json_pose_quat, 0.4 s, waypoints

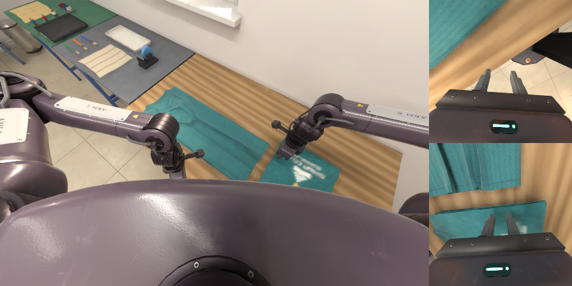R 361 -277 77, 0 0 -100, 81 -59 0, 24. L 256 138 90, 0 0 -100, -96 -26 0, 44. Base. Camera 117 2 664, 44 2 -90, 4 -100 0
{"right": {"position": [0.361, -0.277, 0.077], "rotation": [0.001, 0.892, 0.453, -0.001], "gripper": 0.024}, "left": {"position": [0.256, 0.138, 0.090], "rotation": [0.001, -0.794, 0.607, 0.001], "gripper": 0.044}, "base": [0.000, 0.000, 0.000]}

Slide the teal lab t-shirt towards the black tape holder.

{"right": {"position": [0.376, -0.271, 0.074], "rotation": [0.001, 0.948, 0.319, 0.000], "gripper": 0.029}, "left": {"position": [0.259, 0.091, 0.088], "rotation": [-0.002, -0.833, 0.554, 0.001]}}
